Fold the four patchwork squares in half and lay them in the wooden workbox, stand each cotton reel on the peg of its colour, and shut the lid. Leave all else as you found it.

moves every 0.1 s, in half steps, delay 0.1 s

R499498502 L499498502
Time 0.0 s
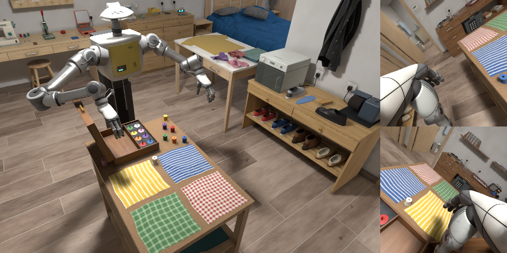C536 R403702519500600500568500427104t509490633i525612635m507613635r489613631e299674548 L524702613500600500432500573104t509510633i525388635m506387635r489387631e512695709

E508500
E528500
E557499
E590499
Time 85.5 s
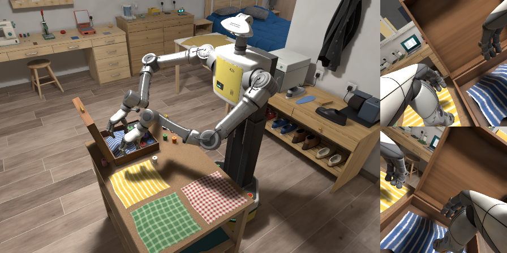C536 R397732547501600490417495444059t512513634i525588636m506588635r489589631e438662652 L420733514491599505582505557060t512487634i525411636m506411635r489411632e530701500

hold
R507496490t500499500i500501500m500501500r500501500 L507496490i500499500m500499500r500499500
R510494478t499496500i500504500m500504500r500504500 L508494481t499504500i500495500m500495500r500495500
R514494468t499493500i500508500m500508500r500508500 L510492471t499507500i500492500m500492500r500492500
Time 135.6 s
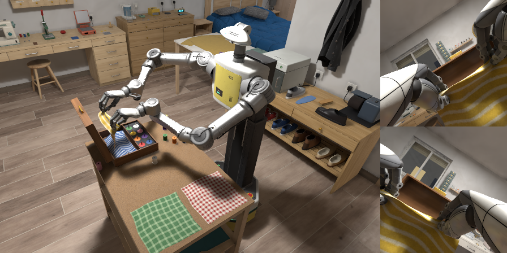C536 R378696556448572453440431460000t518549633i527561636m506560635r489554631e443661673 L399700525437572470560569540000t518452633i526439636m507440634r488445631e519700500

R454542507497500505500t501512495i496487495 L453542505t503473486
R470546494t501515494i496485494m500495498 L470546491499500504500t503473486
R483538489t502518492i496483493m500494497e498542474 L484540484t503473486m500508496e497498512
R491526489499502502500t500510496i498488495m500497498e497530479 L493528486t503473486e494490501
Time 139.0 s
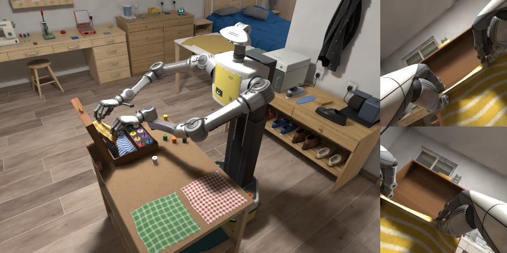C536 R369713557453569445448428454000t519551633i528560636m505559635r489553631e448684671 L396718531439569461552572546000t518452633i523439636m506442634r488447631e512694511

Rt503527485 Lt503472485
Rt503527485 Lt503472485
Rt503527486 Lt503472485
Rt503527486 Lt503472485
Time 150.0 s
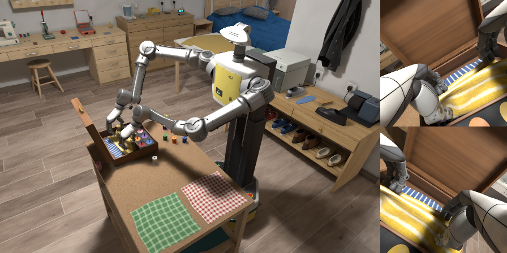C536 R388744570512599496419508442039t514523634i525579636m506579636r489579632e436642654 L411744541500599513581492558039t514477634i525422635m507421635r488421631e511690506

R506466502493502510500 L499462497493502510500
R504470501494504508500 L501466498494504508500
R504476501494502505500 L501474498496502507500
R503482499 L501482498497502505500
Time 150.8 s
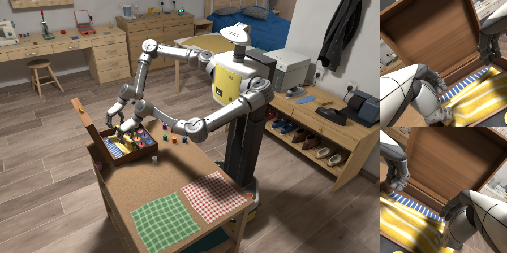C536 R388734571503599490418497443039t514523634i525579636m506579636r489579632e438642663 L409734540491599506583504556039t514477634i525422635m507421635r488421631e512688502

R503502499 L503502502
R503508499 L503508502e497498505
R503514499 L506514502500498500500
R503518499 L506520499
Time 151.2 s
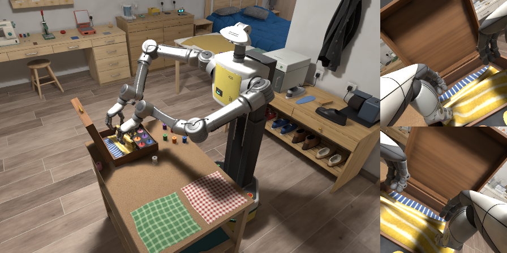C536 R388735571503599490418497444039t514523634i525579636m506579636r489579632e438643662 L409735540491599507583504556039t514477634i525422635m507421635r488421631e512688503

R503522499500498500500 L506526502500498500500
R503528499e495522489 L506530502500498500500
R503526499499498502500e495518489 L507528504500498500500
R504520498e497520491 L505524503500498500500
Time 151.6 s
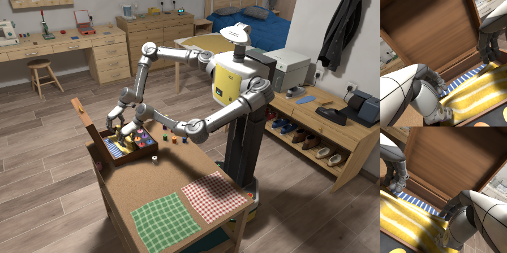C536 R387741571503599490418497443039t514523634i525579636m506579636r489579632e438647662 L410742540491599506582504558039t514477634i525422635m507421635r488421631e512691504

R503516499500498500500 L506516502
R503510499 L504510501500498500500
R503504499 L504504501
hold
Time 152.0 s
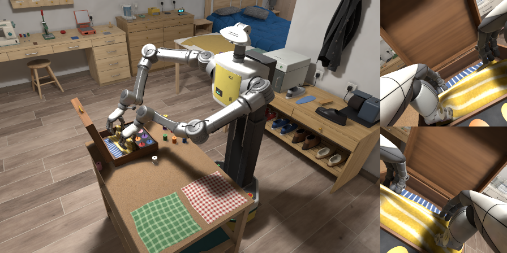C536 R387745571503599489419497442039t514523634i525579636m506579636r489579632e437649661 L410745541491599506581504558039t514477634i525422635m507421635r488421631e513693505

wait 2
Rt501505500i500496500m500496500r500496500 Lt501496500i500503500m500504500r500503500
Rt501507500i500494500m500494500r500494500 L503498499t501494500i500504500m500505500r500505500
Ri500494500m500494500 Li500504500m500505500r500505500
Rt501505500i500494500m500494500r500494500 L503498499t501496500i500504500m500505500r500505500
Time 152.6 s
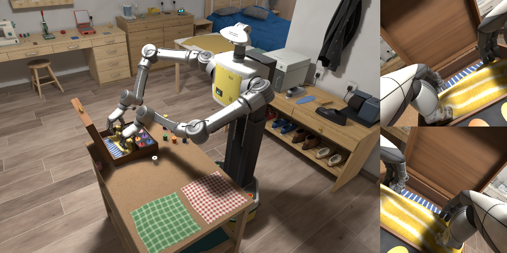C536 R387745570503599489419497442032t515527634i525575636m506576636r489576632e437650661 L410746541491599506581503559033t515474634i525424635m507425635r488424631e513693506

Rt501504500i500494500m500494500r500494500 Lt501496500i500504500m500505500r500505500
Rt501504500i500494500m500494500r500494500 Li500504500m500505500r500505500
Rt501504500i500494500m500494500r500494500 Lt501496500i500504500m500505500r500505500
Rt501504500i500494500m500494500r500494500 Lt501496500i500504500m500505500r500505500
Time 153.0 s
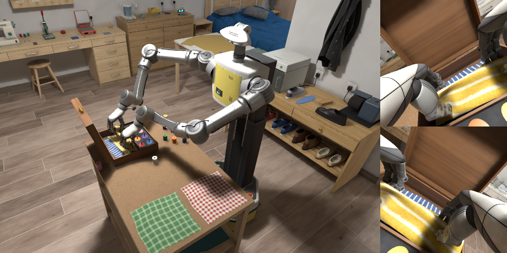C536 R388745570503599489419497442019t516533634i525568636m506568636r489569632e437650661 L410746541491599506581503559023t515469634i525429635m506431636r488430631e513693506

Rt501504500i500494500m500494500r500494500 Lt501496500i500505500m500505500r500505500
Rt501505500i500493500m500494500r500494500 Lt501496500i500505500m500506500r500505500
Rt501505500i500493499m500494499r500494500 Lt501496500i500505500m500506500r500505500
Rt501505500i500493499m500494499r500494500 Lt501496500i500505500m500506500r500505500
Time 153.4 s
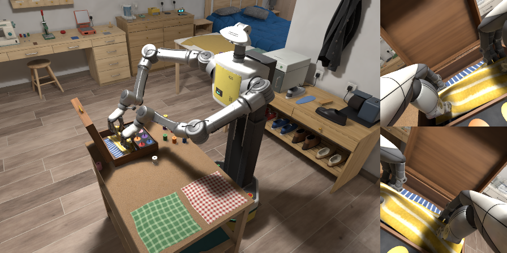C536 R388745570503599489419497442007t516538634i525561636m506561636r489561632e437650661 L410746541491599506581503559012t516464634i525434635m506437636r488436631e513693506

Rt501505500i500493499m500494500r500494499 Lt501496500i500505500m500506500r500505500
Rt501506500m500495500r500494499 Lt501496500i500505500m500506500r500505500
Rt501507500i499496499m500495500 Lt501496500i500505500m500506499r500505500
Rt501509499 Lt501496500i500506500r500505500
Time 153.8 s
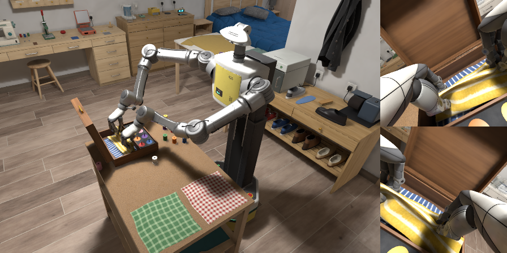C536 R387745570503599489419497442000t517540635i526554636m507555636r489554631e437650661 L410746541491599506581503559001t517460634i525440636m507445636r488443631e513693506

Rt502512497i498493498m500496498 Lt501494500i500506499m500504499r500504500
Rt503525490i496486494m499491495 Lt501493500i500506499
Rt505537483i494480491m499487493 Lt501490497i499506498m499505498
Rt505539481i493479490m498486493 Lt503476491i496514495m499510495
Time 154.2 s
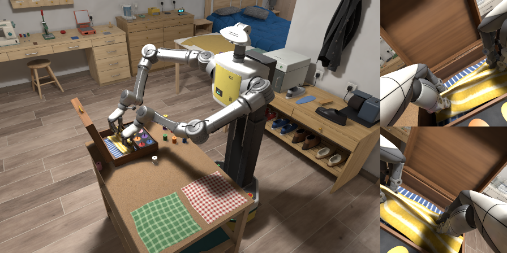C536 R387745570503599489419497442000t517542636i526554636m507554637r489551631e437650661 L410746541491599506581503559000t517459636i526445636m507445637r488448632e513693506

Rt505539481m497487493 Lt505464483i494520491m499514493
Rt505539481 Lt505462481i494521490m499514492
Rt505539481 Lt505462481
Rt505539481 Lt505462481
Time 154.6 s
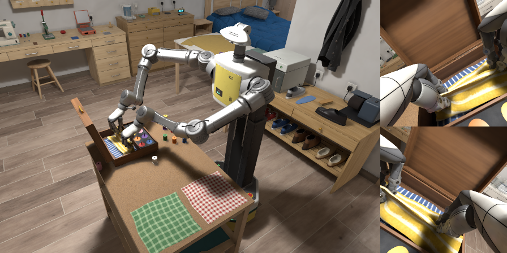C536 R388745570503599489419497442000t517542636i526553635m509554637r489551631e437650661 L410746541491599506581503559000t517459636i525446636m510445638r488448632e513693506

Rt505539481 Lt505463482m502510494
Rt505539481 Lt505463482
Rt505539481 Lt505463482
Rt505539481 Lt505464482
Rt505539481 Lt505464482
Rt505539481 Lt505464482
Rt505539481 Lt505464482
R503494499499500502500t505539481 L503496499501500503500t505464482
R503490499498500503500t505539481 L503492499499500504500t505464482
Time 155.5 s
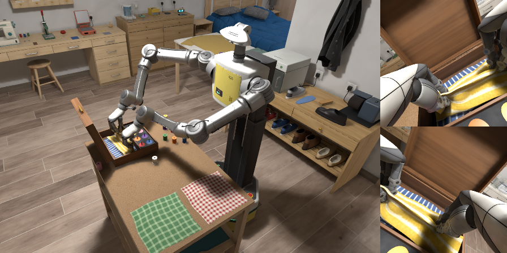C536 R388745570503599489419497442000t517542636i526553635m509554637r489551631e437650661 L410746541491599506581503559000t517457635i525446636m503450635r488449631e513693506

R503486499496500507500t505539481 L504488498496500507500t505464482
R503484499493500510500t505539481 L504484498493500510500t505463482
R502478501491500513500t505539481 L501480498491500513500t505463482
R500474500490500515500t505539481 L501476498490500515500t505464482
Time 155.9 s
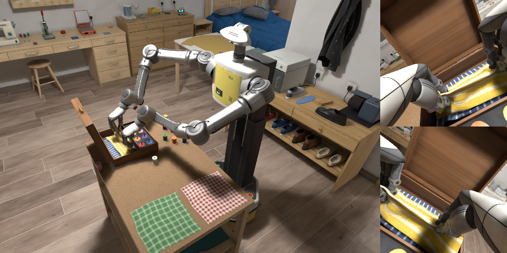C536 R387742570498599486419490442000t517542636i526553635m509554637r489551631e438651664 L410743540485599503581510558000t517457635i525446636m503450635r488449631e513693504

R499472497489500517500t505539481 L499474497489500517500t505464482
R499472497487500515500t505539481 L499476497489500517500t505463482
R498472499487500515500t505539481 L498476496489500517500t505463482e498492496
R497474498488500518500t505539481 L498476496487500515500t505463482
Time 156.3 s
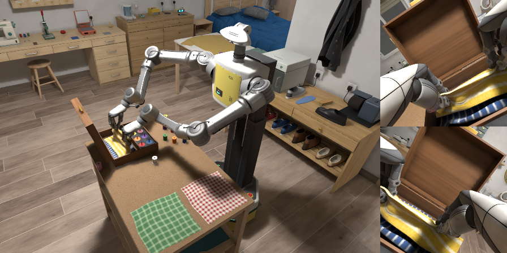C536 R386736569487597478421476443000t517542636i526553635m509553637r489551631e441656670 L409738540474597495579524557000t517457635i525446636m503450635r488449631e514694503

R496474495488500518500t505539481 L496474495487500515500t505464482
R495476494487500515500t505539481 L495476494489500517500t505464482
R493474493487500515500t505539481 L493476493488500518500t505464482
R493474493488500518500t505539481 L493478493488500518500t505463482
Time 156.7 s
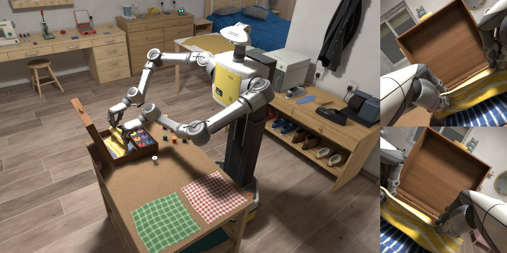C536 R384731568476592470425462446000t517542636i526553635m509553637r489551631e444662674 L407733538463592487575538554000t517457635i525446636m503450635r488449631e514693502

R493476493489500517500t505539481 L495480494489500517500t505463482
R495480494488500514500t505539480 L495480494491500513500t505464482
R495484494490500510500t505539480e504520501 L496484495493500510500t505464482
R496488495494500508500t505539480e502516497 L498488496494500508500t505464482
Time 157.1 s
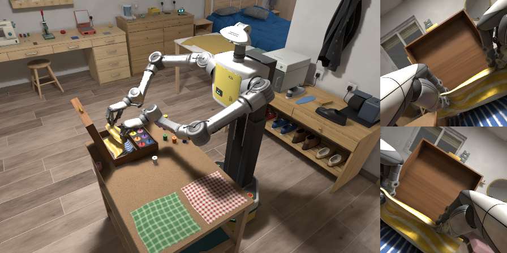C536 R382727567466586463430450449000t517542636i526552635m509553636r489551631e446668677 L405729537454586480570550551000t517457635i525446636m503450635r488449631e514693502

R501490496497500505500t505539480e501514496 L499492497496500507500t505464482
Rt505539481e503514499 Lt505464482
R503496499499500502500t505539481 Lt505464482
Rt505539481 Lt505464482
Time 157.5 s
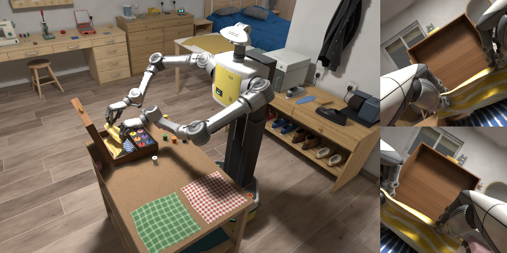C536 R381725566463584461431447451000t517542636i526552635m509553636r489551631e446670677 L404728536451584478568553550000t517457635i525446636m503450635r488449631e514692502

Rt505539481 Lt505464482
Rt505539481 Lt505464482
R503500499t505539481 L504500498t505464482
R503504499t505539481 L502504497t505464482
R503512499499500502500t505539481 L501512498499502502500t505464482
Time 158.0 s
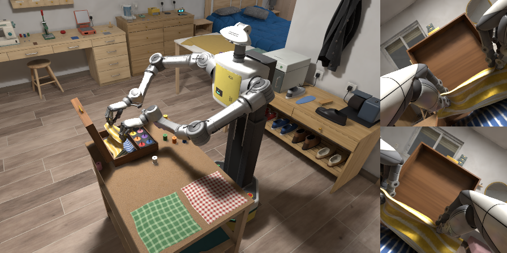C536 R381726566463584461431447451000t517542636i526552635m509553636r489551631e447671677 L404728536451584478569553550000t517457635i525446636m503450635r488449631e514692502

R501518498t505539481e501522491 L499516497t505464482
R501524498499502502500t505539481e502526489 L498522496499502502500t505464482
R499530497499502502500t505539481e502530487 L495526494t505464482
R498534496499504502500t505539481 L492530490499504502500t505464482
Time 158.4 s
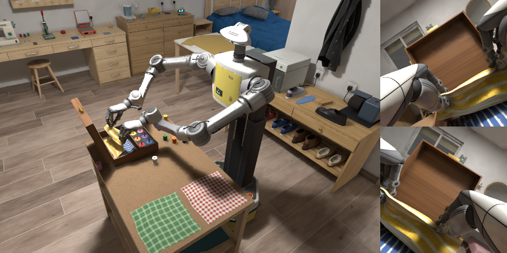C536 R381729566462584460432446451000t517542636i526552635m509553636r489551631e447674676 L403731536450584477569554549000t517457635i525446636m503450635r488449631e514694503

R495532494t505539481 L491528489t505464482
R493528493499504502500t505539481 L489524488502504501500t505464482
R493522493t505539481 L488520489502504501500t505464482
R495516494500502500500t505539481 L490514490t505464482e494496508
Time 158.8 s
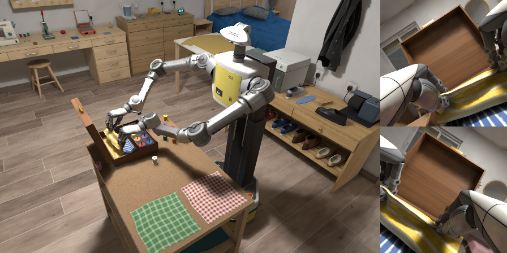C536 R379736565461583461431445453000t517542636i526552635m509553636r489551631e448681673 L401738534449583478569555547000t517457635i525446636m503450635r488449631e515696504

R496512495500502500500t505539481 L493508493500502500500t505464482
R498506496t505539481 L496504495t505464482
Rt505539481 Lt505464482
Rt505539481 Lt505464482
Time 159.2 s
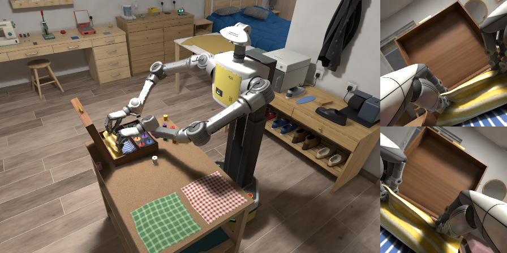C536 R378740564460583461430445454000t517542636i526552635m509553636r489551631e448684671 L398741532449583479570554546000t517457635i525446636m503450635r488449631e514695505

Rt505539481 Lt505464482
Rt505539481 Lt505464482
Rt504534484i495486493m497493495r500504501 Lt504469485i496515493m503506496r500495501
Rt500508496i500507501m499510500r500518503 Lt499494496i500491502m503489501r499482503
Rt496477499i500531502m501532500r500535502 Lt496523500i502471502m501467503r500465502
